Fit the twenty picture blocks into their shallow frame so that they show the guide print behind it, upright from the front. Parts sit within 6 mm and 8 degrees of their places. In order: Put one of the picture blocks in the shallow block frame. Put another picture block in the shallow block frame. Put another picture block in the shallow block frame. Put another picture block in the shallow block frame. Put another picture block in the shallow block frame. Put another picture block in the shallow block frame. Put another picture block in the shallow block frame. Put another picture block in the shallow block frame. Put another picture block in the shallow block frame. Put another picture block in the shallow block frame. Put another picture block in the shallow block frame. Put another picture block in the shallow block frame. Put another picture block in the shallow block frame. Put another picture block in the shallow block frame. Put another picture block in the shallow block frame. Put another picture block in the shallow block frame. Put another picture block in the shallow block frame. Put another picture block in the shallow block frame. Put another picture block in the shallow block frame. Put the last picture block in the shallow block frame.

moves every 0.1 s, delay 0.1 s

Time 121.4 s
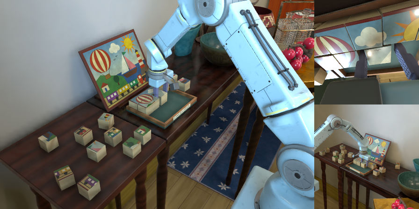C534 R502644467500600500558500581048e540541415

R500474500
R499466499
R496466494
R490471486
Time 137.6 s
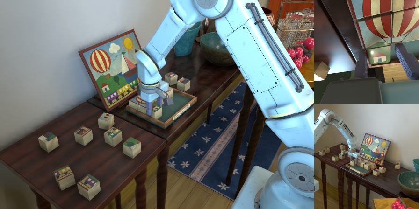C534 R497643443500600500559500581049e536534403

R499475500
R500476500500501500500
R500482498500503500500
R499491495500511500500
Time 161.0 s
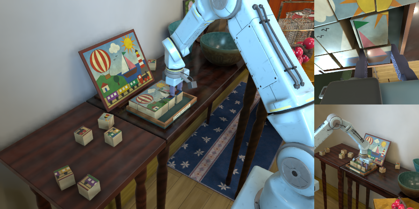C534 R517644470500600500558500581038e547539417

hold
hold
R500501500500500500510
hold
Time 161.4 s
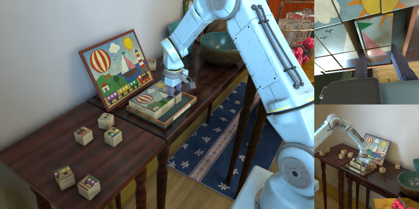C534 R517644470500600500558500581038e547539417

hold
R500500500
R500496500
R500491500
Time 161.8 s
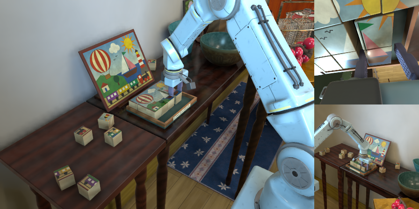C534 R517644470500600500558500581048e547539417

R500483500
R500475500
R499474499500501500500
R499480498
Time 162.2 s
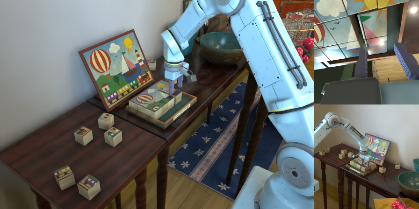C534 R517634469500600500559500581048e549534413

R495489492500504500500
R488495482500508500500
R480499469500513500500
R474500458500518500500
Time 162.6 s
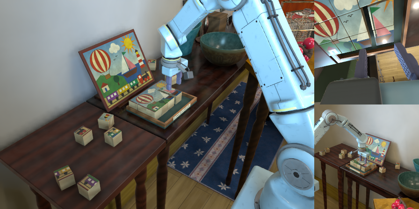C534 R513631464499600500566500575048e548532410

R470500452500521500500
R468499449500523499500
R467500447500523499500
R466500446500523500500
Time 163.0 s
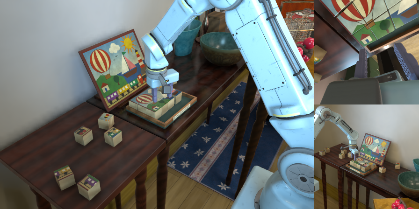C534 R498631439500600501589500546048e538526392

R467500447500524500500
R467500448500524500500
R466500447500524500500
R467500448500523500500
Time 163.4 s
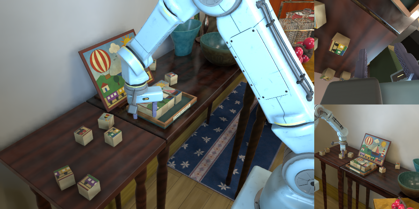C534 R485631418499600501599500516048e531525380

R468500448500523500500
R467501448500523500500
R466503447500524500500
R467506447500524500500
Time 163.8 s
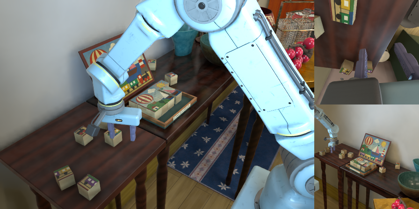C534 R469632391500600501597500476048e522528360

R468509450500522500500
R472511455500520500500
R478510466500515501500
R486507477500510501500
